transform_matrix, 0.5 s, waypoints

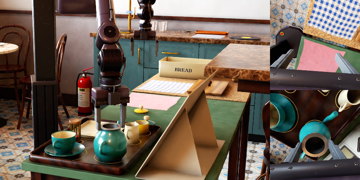R 52 -757 119, 0 1 -100, 99 12 0, 69. L 401 105 203, 0 0 -100, 93 -37 0, 110. Base. Camera -216 -2091 557, 24 94 -23, 97 -25 1
right matrix: -0.122 0.993 0.002 0.052 0.993 0.122 0.007 -0.757 0.006 0.003 -1.000 0.119; gripper: 0.069
left matrix: 0.365 0.931 -0.003 0.401 0.931 -0.365 -0.001 0.105 -0.002 -0.003 -1.000 0.203; gripper: 0.110
base: 0.000 0.000 0.000

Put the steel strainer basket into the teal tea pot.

right matrix: -0.122 0.993 0.002 0.051 0.992 0.122 0.006 -0.757 0.006 0.002 -1.000 0.112; gripper: 0.082
